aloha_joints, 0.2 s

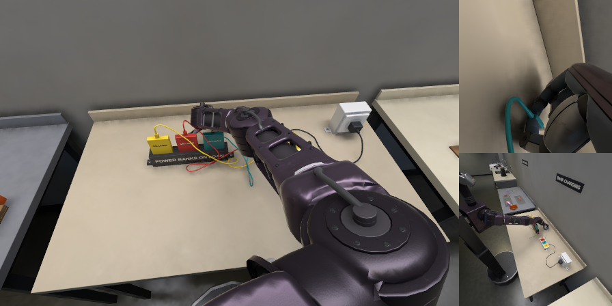R joints 62 28 -95 34 35 -55 55, 601 -399 1, -23 -46 -86, 89 -45 0, 0, tips 15 28 90, 16 43 91, 5 37 53, -8 35 48, -18 34 44. Torso joints 715. Base. Head -38 53. Camera 109 -48 628, 48 -37 -80, -62 -79 0
[1.090, 0.485, -1.661, 0.588, 0.609, -0.953, 0.968, 0.00, 0.015, 0.028, 0.090, 0.016, 0.043, 0.091, 0.005, 0.037, 0.053, -0.008, 0.035, 0.048, -0.018, 0.034, 0.044, 0.715, 0.000, 0.000, 0.000, -0.665, 0.921]

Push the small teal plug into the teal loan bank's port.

[1.099, 0.509, -1.662, 0.637, 0.603, -0.977, 0.979, 0.00, 0.018, 0.051, 0.074, 0.021, 0.023, 0.071, 0.005, 0.038, 0.053, -0.008, 0.035, 0.048, -0.018, 0.034, 0.043, 0.715, 0.000, 0.000, 0.000, -0.666, 0.921]
